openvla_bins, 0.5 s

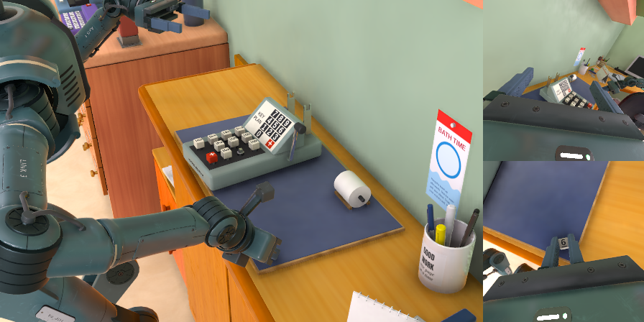R 46 161 1097, 44 33 84, 79 30 -53, 18. L -115 -322 1392, 88 29 -38, -48 44 -76, 110. Base. Camera 1524, -4 -84 -55

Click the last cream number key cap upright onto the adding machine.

123 92 129 128 137 133 24 128 128 128 128 128 128 255 128 128 128
